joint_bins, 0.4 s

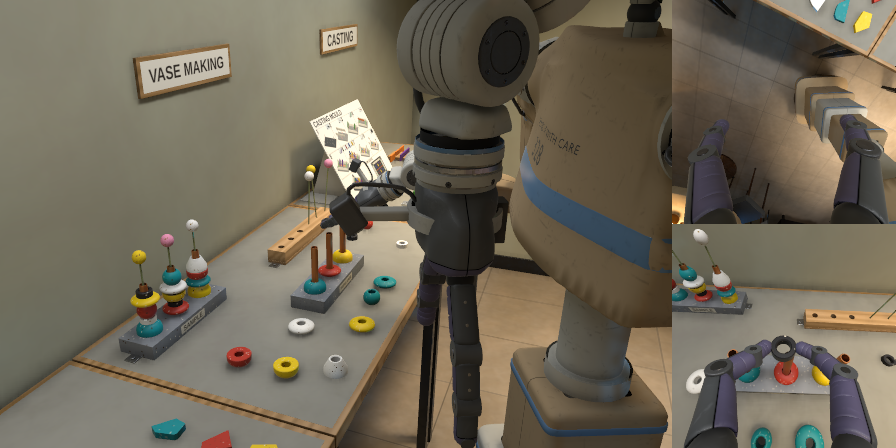R joints -19 18 5 129 17 -61 105, 395 -441 168, 75 -33 -58, -40 -92 0, 26, tips 0 -22 146, 0 21 146. L joints -16 147 18 119 -51 41 -118, 324 368 371, 0 0 -100, 0 -100 0, 126, tips 0 75 146, 0 -74 147. Torso joints 613. Base. Camera 418 744 640, -3 -93 -38, -100 3 -1

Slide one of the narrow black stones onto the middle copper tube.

124 129 131 120 119 138 137 24 128 124 129 128 133 130 128 128 128 128 128 128 128 255 128 128 128 128 128 128 128 128 128 128
